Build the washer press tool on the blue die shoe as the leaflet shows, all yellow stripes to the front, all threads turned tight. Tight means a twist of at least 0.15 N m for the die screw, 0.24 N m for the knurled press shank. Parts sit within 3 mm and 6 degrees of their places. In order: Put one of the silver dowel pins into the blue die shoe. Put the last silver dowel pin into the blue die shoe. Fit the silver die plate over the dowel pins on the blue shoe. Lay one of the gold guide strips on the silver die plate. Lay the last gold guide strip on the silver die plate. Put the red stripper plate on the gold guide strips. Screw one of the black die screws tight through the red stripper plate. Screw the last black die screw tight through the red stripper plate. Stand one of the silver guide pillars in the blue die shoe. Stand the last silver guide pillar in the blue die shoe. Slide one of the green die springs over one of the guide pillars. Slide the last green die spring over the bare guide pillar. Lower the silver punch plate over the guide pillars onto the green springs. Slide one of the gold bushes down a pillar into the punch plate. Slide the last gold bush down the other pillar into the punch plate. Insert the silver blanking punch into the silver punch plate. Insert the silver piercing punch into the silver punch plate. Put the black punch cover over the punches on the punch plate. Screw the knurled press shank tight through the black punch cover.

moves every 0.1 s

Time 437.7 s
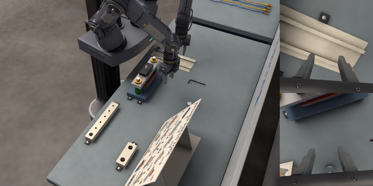C547 R535766509499600500557500582047e478653509 L555782583499600500598501482048e563651613

R533515474500450499500
R532515474500451500500
R533515473499450500500
R531514476499454499500
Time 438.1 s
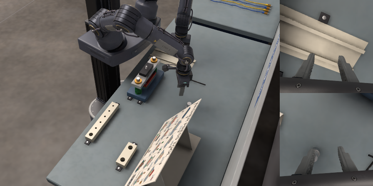C547 R550773497499600500485499599047e486669500 L555782583499600500598501482048e563651613

R528513478500458499500
R522510483500467499500
R514506489499478499500
R507502495499488499500
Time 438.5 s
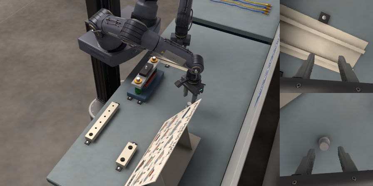C547 R559778490500600501442499582047e491681496 L555782583499600500598501482048e563651613

R503500499500495500500
hold
hold
R499499501
hold
